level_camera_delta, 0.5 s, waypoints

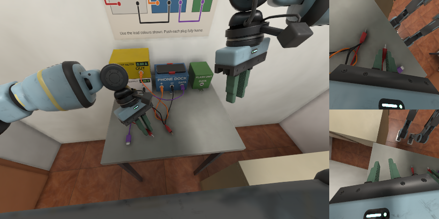R 186 219 219, 20 93 -31, -85 0 -53, 26. L -63 381 203, 36 87 -34, -68 0 -73, 12. Base. Head -5 52. Camera 424, 0 79 62, 100 0 0

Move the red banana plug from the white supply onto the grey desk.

R497500497500522500500 L501526494500532500515 B500500500
